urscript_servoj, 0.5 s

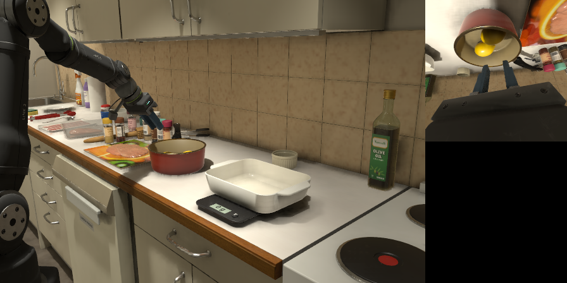R joints -79 26 83 -28 44 42, 215 605 160, 42 40 -81, -78 62 -9, 31. Camera 521 -623 430, -9 96 -26, 100 9 -2
servoj([-1.3760, 0.4540, 1.4488, -0.4942, 0.7728, 0.7266])
rq_move(183)

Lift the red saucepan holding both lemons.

servoj([-1.4619, 0.5730, 1.2909, -0.5104, 0.8277, 0.7107])
